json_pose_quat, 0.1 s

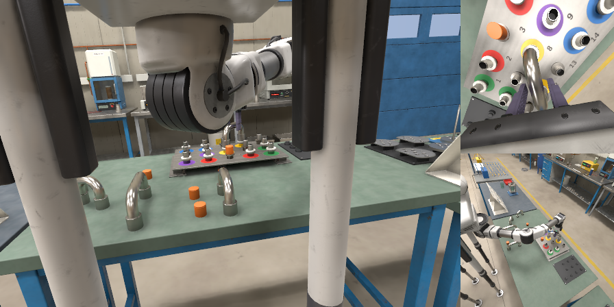R 854 -164 123, 0 0 -100, 70 71 -1, 41. Base. Camera -145 8 313, 95 -14 -29, -17 -98 -6
{"arm": {"position": [0.854, -0.164, 0.123], "rotation": [0.002, -0.381, -0.925, 0.002], "gripper": 0.041}, "base": [0.000, 0.000, 0.000]}

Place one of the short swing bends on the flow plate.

{"arm": {"position": [0.854, -0.164, 0.132], "rotation": [0.001, -0.381, -0.925, 0.003]}}
